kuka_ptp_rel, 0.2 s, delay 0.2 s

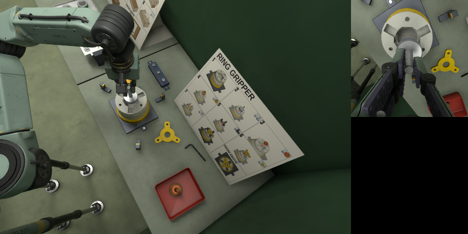R joints -81 110 60 111 -121 -108 -108, 582 123 206, 0 -1 -100, 92 -39 1, 12. Torso joints 612. Base. Camera 537 -190 760, 24 27 -93, 90 -42 11

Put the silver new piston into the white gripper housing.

PTP_REL {A1 -0.28, A2 -0.86, A3 0.64, A4 0.86, A5 0.85, A6 0.48, A7 0.01}
GRIP(0.3)
